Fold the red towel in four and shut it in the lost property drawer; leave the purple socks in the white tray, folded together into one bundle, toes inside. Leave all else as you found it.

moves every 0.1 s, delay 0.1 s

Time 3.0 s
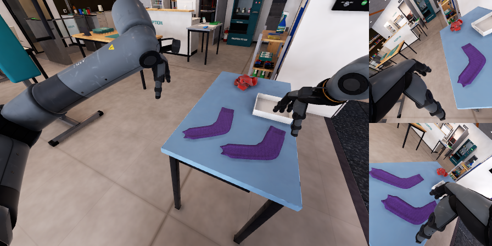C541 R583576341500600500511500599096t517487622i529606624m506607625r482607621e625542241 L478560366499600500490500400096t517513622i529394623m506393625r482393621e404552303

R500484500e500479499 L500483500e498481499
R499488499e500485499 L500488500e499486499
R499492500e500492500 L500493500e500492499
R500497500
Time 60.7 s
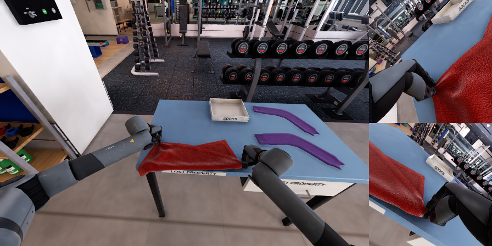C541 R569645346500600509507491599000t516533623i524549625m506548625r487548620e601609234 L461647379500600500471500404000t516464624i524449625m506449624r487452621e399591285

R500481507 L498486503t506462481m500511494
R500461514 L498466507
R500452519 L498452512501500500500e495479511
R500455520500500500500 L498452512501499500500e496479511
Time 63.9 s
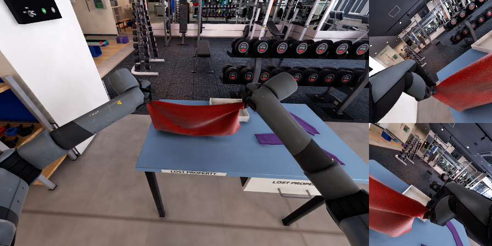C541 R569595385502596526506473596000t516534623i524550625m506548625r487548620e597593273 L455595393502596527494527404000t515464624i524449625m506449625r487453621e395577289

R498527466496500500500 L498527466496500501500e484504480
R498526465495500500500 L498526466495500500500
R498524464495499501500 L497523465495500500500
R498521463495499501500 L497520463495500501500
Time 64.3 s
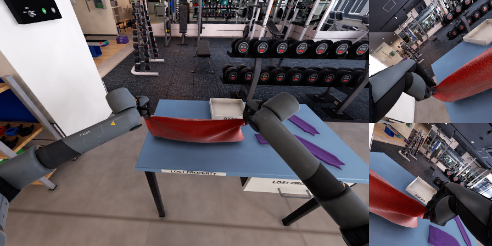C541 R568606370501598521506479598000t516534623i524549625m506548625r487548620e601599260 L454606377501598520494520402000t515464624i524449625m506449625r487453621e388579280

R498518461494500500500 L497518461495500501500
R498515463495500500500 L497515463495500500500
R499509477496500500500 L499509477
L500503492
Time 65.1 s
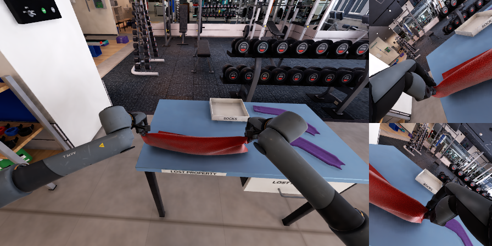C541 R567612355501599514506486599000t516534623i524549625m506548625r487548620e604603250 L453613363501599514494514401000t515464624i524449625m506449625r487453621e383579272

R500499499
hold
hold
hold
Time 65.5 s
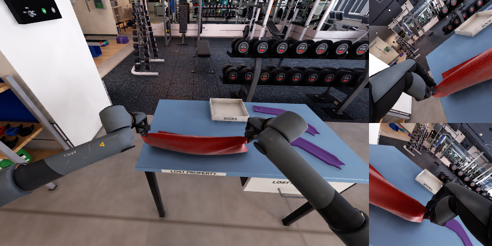C541 R567612355501599514506486599000t516534623i524549625m506548625r487548620e604603250 L453613363501599514494514401000t515464624i524449625m506449625r487453621e383579272

hold
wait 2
R500513490498500500500 L499514491498500501500e497499495
R499526481495500500500 L499529482495500501500
R498532478495500501500 L499534479495500500500
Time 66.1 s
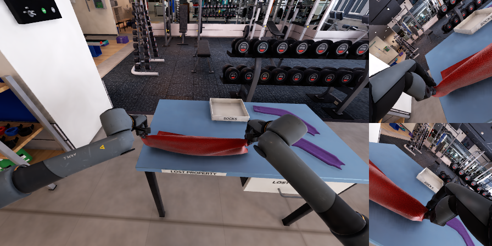C541 R567618351501599510506490599000t516534623i524549625m506548625r487548620e604604246 L453619359500599510494510401000t515464624i524449625m506449625r487453621e382579270

R499532480496500501500 L500532481496500500500
R500532482496500500500 L500529484496500500500
R500532484497500500500 L500526487497500500500
R499532484498500500500 L499525488498500500500
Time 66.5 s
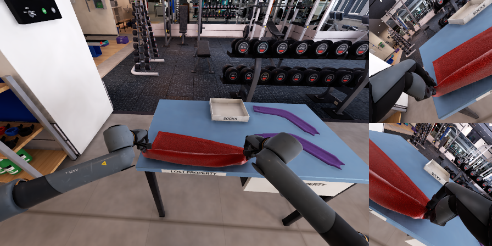C541 R567632343500600505506495600000t516533623i524549625m506548625r487548620e603607237 L453632352500600505494505400000t515464624i524449625m506449625r487453621e382583265

R499529485498500500500 L499523488498500500500
R500518491 L500514493
L500505498
R500501500
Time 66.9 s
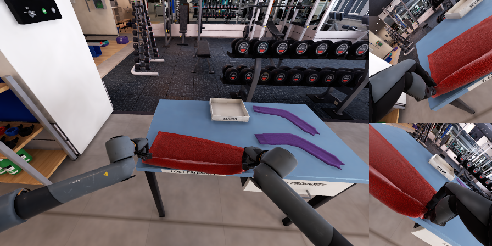C541 R566640339500600504506496600000t516533623i524549625m506548625r487548620e602608232 L453638348500600503494503400000t515464624i524449625m506449625r487453621e382586263

L500500500
hold
hold
hold
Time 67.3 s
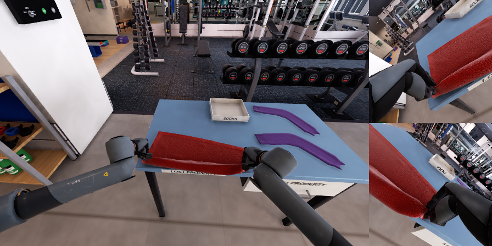C541 R566640339500600504506496600000t516533623i524549625m506548625r487548620e602609232 L453638348500600503494503400000t515464624i524449625m506449625r487453621e382586263

hold
R501496500t505534484i498480490m500490494r500501501 L500496500t506465483i498522490m500509495r500499500
R501492500t503520492i500496497m500502498r499509502 L500492500t504480492i499508496m500499498r499492501
R500490501t501498499i501515501m500515500r499517501 L500490501t502504499i501488501m500488500r498482501
R500491502t501487500i502522500m500526502r498519500e504496505 L500491503t501515500i502481500m500484500r498479501
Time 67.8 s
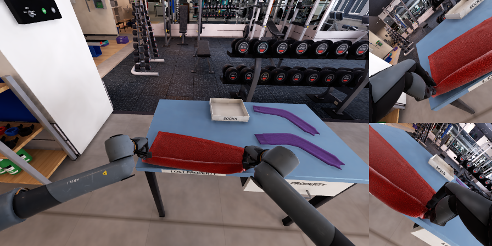C541 R566638339500600504506496600002t516536622i524555625m506554624r487556622e603608233 L453636349500600503494503400001t516463623i524446626m506445624r487444622e382585264

R501493505t501483501i502520499m500521500r499512499 L501493505t501519500i502481499m500480500r499486499
R502494508500501500500r499509499 L503495510500501500500i501486498m500487500r499492499
R503494514499504500500t500495501i500504500m500502499r499506500 L506496524500503500500t500505500i501494499m500494500r500495499
R505495520499507500500 L509496540499504500500e516502530
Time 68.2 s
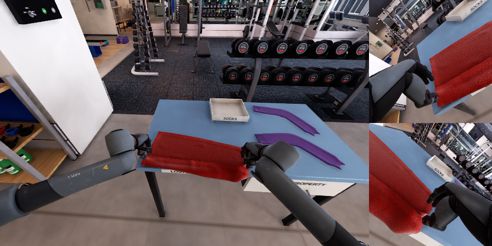C541 R567635343501600503508497600038t517520623i526574624m506574624r485571621e603607237 L454633354500600503492503400037t517480623i526427624m506426624r485429621e384585268

R506496525499508501500t500501500r500502500 L511498549499505500500i500500501
R506497527499508501500 L512499550499505500500
R506497527499508500500 L512500549499505500500
R507496526499508500500 L512499549499505500500
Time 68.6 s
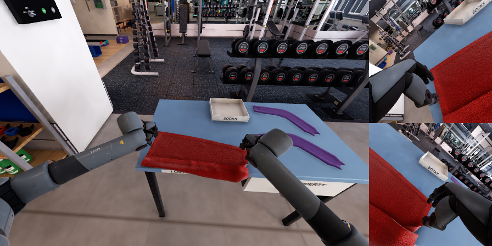C541 R570633354500600501520499598036t517521624i526573625m506573624r485573621e599607248 L459633375500600501485501401037t517480623i526427625m506427624r485427621e394586283

R507496527499508500500 L512500549499505500500
R506497526499507500500 L511500546500505500500
R504498516500504500500 L507500528
hold
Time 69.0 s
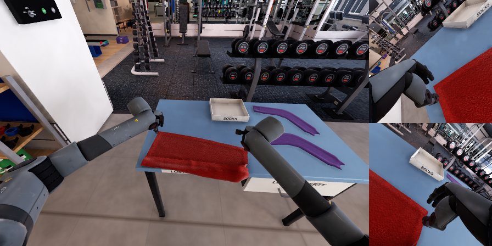C541 R572632363500600499530501595036t517521623i526573625m506573624r485573621e596606257 L463633393500600499479499402037t517480623i526427625m506427624r485427621e406585295

L499499499
hold
hold
hold
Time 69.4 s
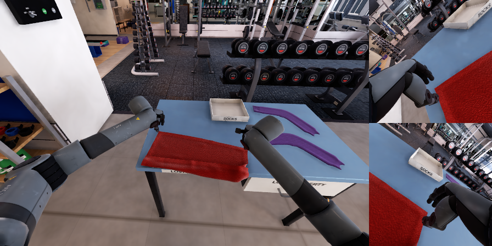C541 R573632364500600500530500595036t517521623i526573625m506573624r485573621e596606258 L463632394500600500479500402037t517480623i526427625m506427624r485427621e407585295

R501501501 L500501501
R501501501
L500500500
hold
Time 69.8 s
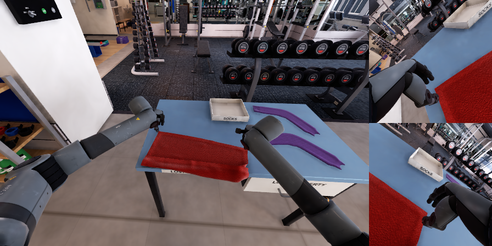C541 R573632364500600500530500595036t517521623i526573625m506573624r485573621e596606258 L463633394500600500479500402037t517480623i526427625m506427624r485427621e407585295

hold
hold
R500513500 L501513499
R500526500500501500500 L501526499
R500531500 L500531499
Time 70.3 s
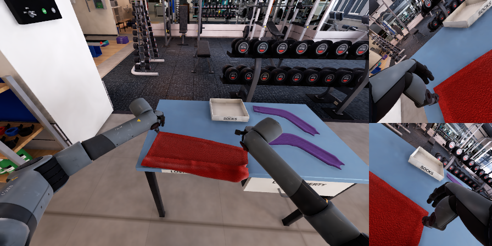C541 R573638364500600500530500595036t517521623i526573625m506573624r485573621e595607257 L463638394500600500479500402037t517480623i526427625m506427624r485427621e408587295

R500528500 L500528499500499500500e504507498
R500520499 L500520499
R500512499 L500512500
hold
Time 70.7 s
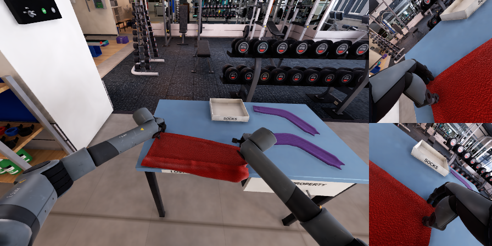C541 R573646364500600500530500595036t517521623i526573625m506573624r485573621e593609255 L463647394500600501479501402037t517480623i526427625m506427624r485427621e410590294

R500504500 Lt500499500
L500506500m500500501
hold
Rt500502500i500497500m500498500r500497500 Lt500497500i500503500m500502501r500503500
Rt500504500i500495500m500496500r500495500 Lt500495500i499505500m500505500r500505500
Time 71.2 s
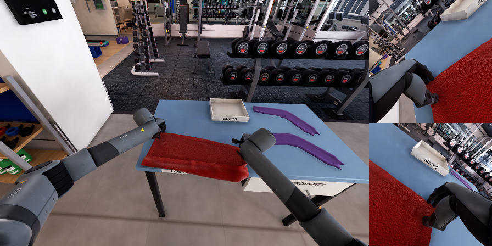C541 R573647364500600501531499595035t517521623i526573625m506573624r485573621e593609256 L463647394500600501480501402036t517480623i526427625m506427625r485427621e410590295

Rm500496500r500495500 Li499506500m500505500
Rt500504500i499495500m500496500r500495500 Lt500495500i499506500m500505500r500505500
Rt500504500i499495500m500496500r500495500 Lt500496500i499506500m500505500r500505500
Rt500504500i499495500m500496500r500495500 Lt501496500i499506500m500505500r500505500
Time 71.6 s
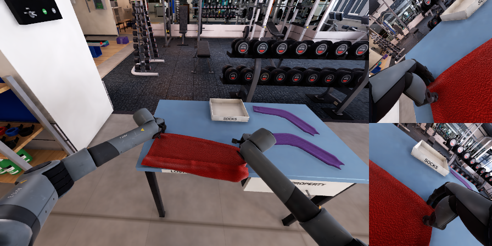C541 R573646364500600501531500595028t517524623i525567625m506568624r486567621e593609256 L463647394500600501479501402026t516476624i525433625m506433625r486433621e410590295

Rt500504500i499494500m500496501r500495500 Lt501495500i499506500m500505500r500505500
Rt500505500i499494500m500496501r500495500 Li499506500m500505500r500505500
Rt500505500i499494500m500495500r500495500 Lt500495500i499507500m500505500r500505500
Rt500505500i499494500m500495500r500495500 Lt500495500i499507499m500505500r500505500
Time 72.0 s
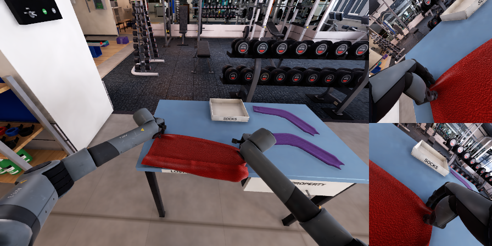C541 R573646364500600501531499595018t517527624i525561625m506563625r486560621e593609256 L463646394500600501479501402016t517472624i525440625m506440624r486440621e410590295

Rt500505500i499494500m500495500r500495500 Lt500494500i499507499m500505500r500505500
Rt500506500i499493499m500495500r500495500 Lt500494500i499506500m500505500r500505500
Rt500506500i499493499m500495500r500494500 Lt500494500i500505500m500505500r500505500
Rt500506500i499494499m500495500r501494500 Lt500493500i499506499m500505500r500505500
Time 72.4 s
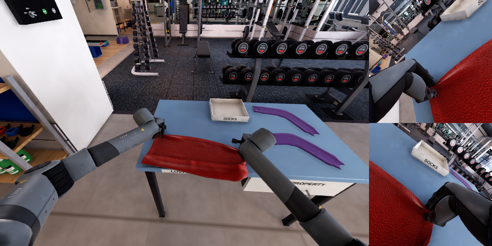C541 R573646365500600501531499595006t516532624i524553625m506556625r487554621e593609256 L463646394500600501479501402005t516468624i524447625m506445625r487446621e410590295

Rt500503500i500495499m500495500r501494500 Lt501497499m500505500r500505500
Rm500494500 Lm500506500r500505500
Rm500494500 Lt502481494i499509496m500504497
Rt501512497i500495498m500497498 Lt504468488i499516493m500507495
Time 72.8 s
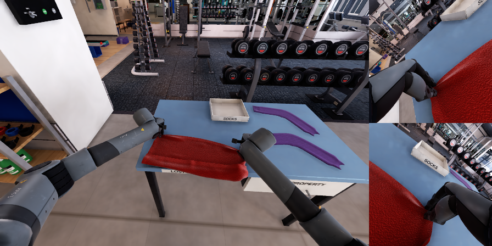C541 R573646365500600501531499595003t516532625i524551625m506552626r487548621e593609256 L463646394500600501479501402002t516469625i524450625m506450625r487452621e410590295

Rt503527491i499487495m500494496 Lt506458480i498522489m500509493
Rt505538483i498480491m500490494
Rt506540480i498477489m500489493
R501505501t506540480
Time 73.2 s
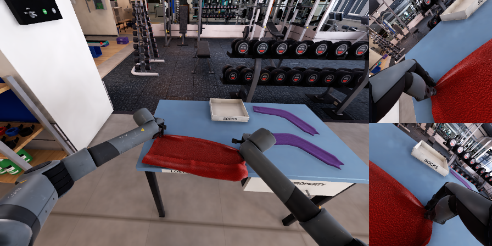C541 R573646364500600501531499595001t516534624i524550625m506552625r487547621e593609256 L463647394500600501479501402000t516465624i524449625m506448624r487453621e410590295

Rm500489494
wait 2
R501484505m500488494e504494507 L499485503
R500463510e506488516 L498464506
R499451515 L498451508m500511495
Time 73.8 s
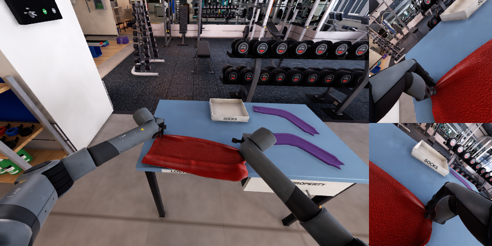C541 R573641365500600500531500595000t516534624i524551625m506552625r487547621e595607258 L463642394500600500480500402000t516464624i524449625m506448624r487453621e408587295

R498451516501499499500 L497450507501500500500
R499453519504496499500 L496452509504499499500
R499456523507494499500 L497456511507498499500m500511494
R498459527508494499500 L496460512508498499500
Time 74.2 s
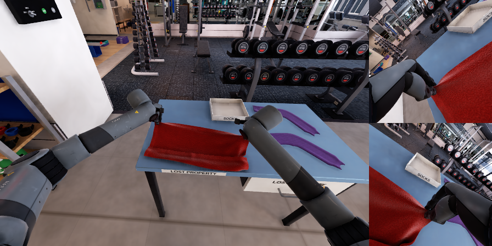C541 R572621373501600504527496596000t516534624i524551625m506551625r487547621e595600267 L462621398501600504481504402000t516464624i524449625m506448625r487453621e406580298

R498458528509494498500 L496459514508498499500
R497459528509493498500 L496459513508498499500e497486504
R498459528509493499500 L495459513508498498500
R498459527508494499500 L496460513508498498500
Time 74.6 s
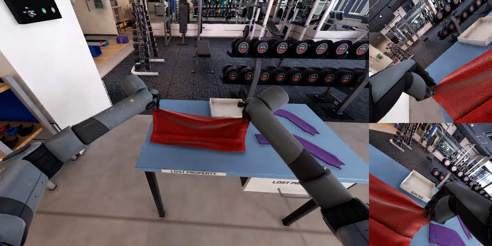C541 R571603386502599517517483597000t516535624i524551625m506551625r487547621e594593276 L460603404502599517484517403000t516464624i524449625m506448625r487453621e405575299

R498459528508494499500 L496459514508498499500
R498459528509494499500 L496460514508498499500
R498460527509494499500 L496460513509498499500t506462481
R498459527509494499500 L496460512509498499500
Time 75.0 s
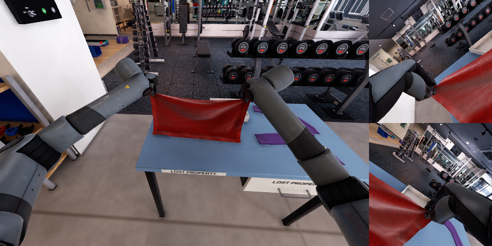C541 R570585399501596529508471595000t516535624i524551625m506551625r487547621e591584285 L458585411504596528487529405000t516464624i524449625m506448625r487453621e406570301

R498461526508494499500 L495462512508498499500
R499476516505496499500 L497477508
hold
L501499500501500500500
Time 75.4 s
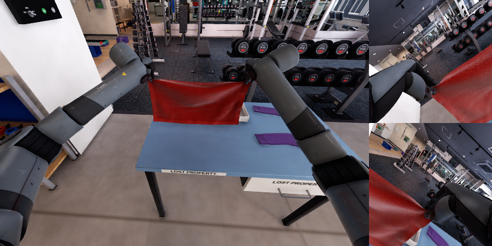C541 R570572408500593537501463593000t516535624i524551625m506552625r487547621e588577290 L457573415504593537489537408000t516464624i524449625m506448625r487453621e408567303

R500500499501500500500
hold
hold
hold
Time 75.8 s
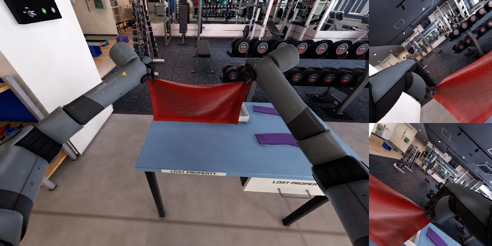C541 R570572408500593538501462593000t516535624i524551625m506552625r487547621e588578289 L457572415504593537489538408000t516464624i524449625m506448625r487453621e407568303

Re503497500 L499500499
R500499499 L499499498
hold
hold
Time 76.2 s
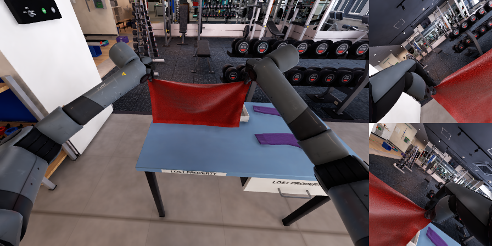C541 R570572408500593538501462593000t516535624i524551625m506552625r487547621e589577289 L457572415504593537489538408000t516464624i524449625m506448625r487453621e407568303

L500500500
hold
hold
hold
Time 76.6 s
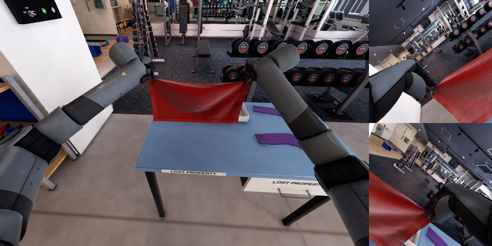C541 R570572408500593538501462593000t516535624i524551625m506552625r487547621e589577289 L457572415504593537489538408000t516464624i524449625m506448625r487453621e407568303

R500514488498502500500 L499514488497498500500
R499528477495503500500 L497528477495497500500e486510488
R500534471494503500500 L496533471495497500500e482512484
R499531470495503500500 L497530470495497500500e483511483
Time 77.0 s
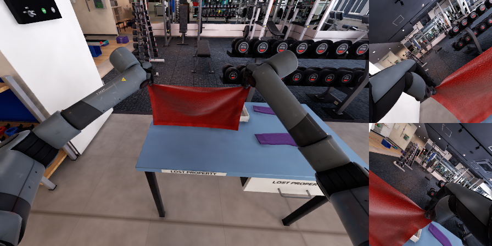C541 R569580401501594533503467594000t516535624i524551625m506552625r487547621e592584284 L456580408503594533492533406000t516464624i524449625m506448625r487453621e402571298

R499530468495502500500 L497530469495498501500
R498529468495501501500 L498529468496499501500
R499528467496500501500 L498528467496500500500
R498528467496500500500 L497527467495500500500
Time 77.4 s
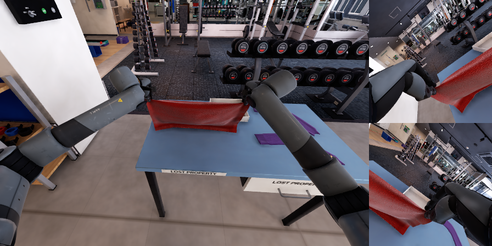C541 R569593387502596527506473596000t516535624i524551625m506552625r487547621e597593273 L455594394501596527494527404000t516464624i524449625m506448625r487453621e395577290

R498527466496500500500 L497526467495500501500
R498526465495499500500 L498526466496500501500
R498524464495499500500 L498524464496500500500e484502478
R498521463495500500500 L497521463495500500500
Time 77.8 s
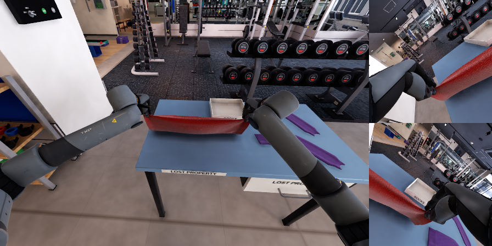C541 R568604374501597522506478597000t516535624i524551625m506552625r487547621e599599264 L454604381501598522494522403000t516464624i524449625m506448625r487453621e390579283

R498518461494500500500 L497518461494500500500
R498515463494500500500 L497515463495500500500
R499509476 L498508477497500501500
L500503492
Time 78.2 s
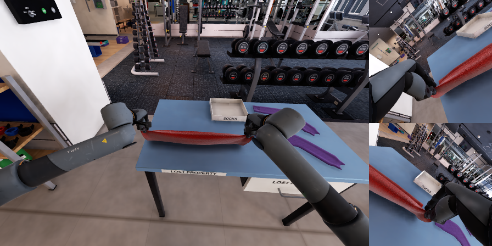C541 R567612356501599515506485599000t516535624i524551625m506552625r487547621e603604250 L453613363501599515494515401000t516464624i524449625m506448625r487453621e383579272

L500501500499500500500
L500501502
hold
hold
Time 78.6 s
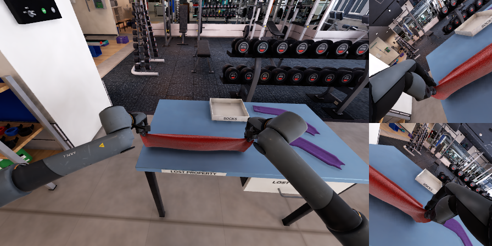C541 R567612355501599514506486599000t516535624i524551625m506552625r487547621e603604250 L453613363501599514494514401000t516464624i524449625m506448625r487453621e383579272

L500499499
R500500500 L500499500
hold
hold
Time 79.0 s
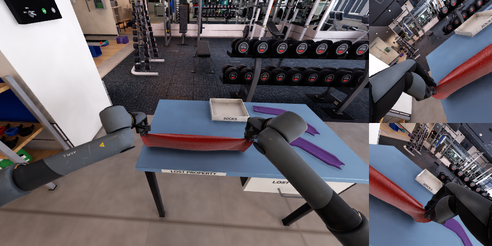C541 R567612355501599514506486599000t516535624i524551625m506552625r487547621e603604250 L453613363501599514494514401000t516464624i524449625m506448625r487453621e383579272

R500499499
hold
hold
R500500500
R500500495 L500500494499500500500
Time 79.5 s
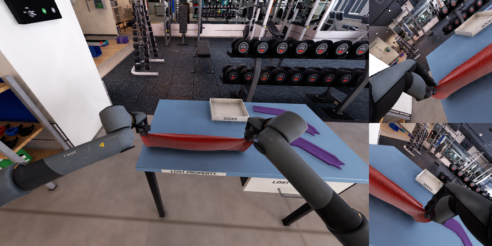C541 R567612355501599514506486599000t516535624i524551625m506552625r487547621e603604250 L453613363501599514494514401000t516464624i524449625m506448625r487453621e383578272

R499500481499500500500 L499500481
R498500469498500500500e508500479 L497500470498500500500
R498500464497500500500 L497500465498500500500e487487480
R498501470 L498500470498500501500e490487485
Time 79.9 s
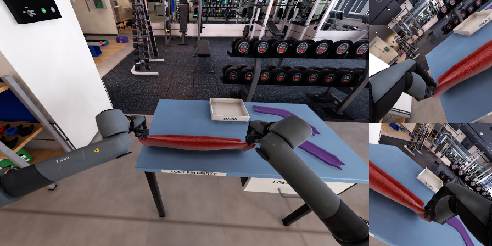C541 R566612346501599512506488599000t516535624i524551625m506552625r487547621e605604242 L453613354501599512494512401000t516464624i524449625m506448625r487453621e379575266

R499501485 L499501485
R500501497499500500500 L500501497499500500500
hold
R500500501
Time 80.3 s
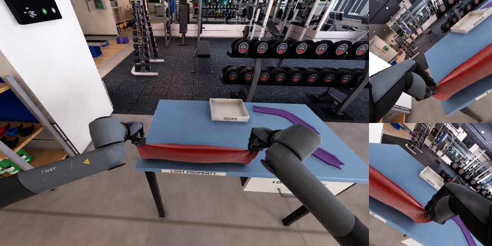C541 R566613340501599511506489599000t516535624i524551625m506552625r487547621e606604239 L452613348501599510494510401000t516464624i524449625m506448625r487453621e377573264

hold
hold
L500500500
hold
